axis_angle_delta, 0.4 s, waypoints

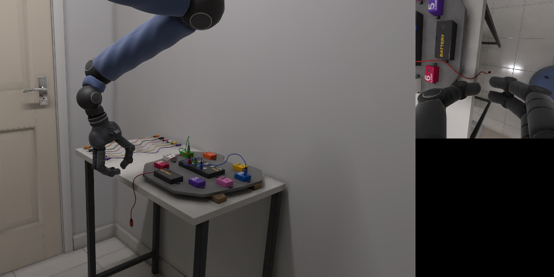R 497 -358 882, 26 -24 -93, -90 29 -32, 14, tips 0 -19 159, 15 18 160, -15 17 160. Base. Camera -452 -1096 1335, 88 39 -27, 42 -90 6

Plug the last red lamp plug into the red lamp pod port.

position: -0.5 -0.1 -8.8; rotation: -0.46 0.14 0.88 34.0; gripper: 1.4; thumb: 0.0 -0.1 -0.1; index: 0.0 0.1 0.0; middle: 0.0 0.0 0.1
base: 0.0 0.0 0.0
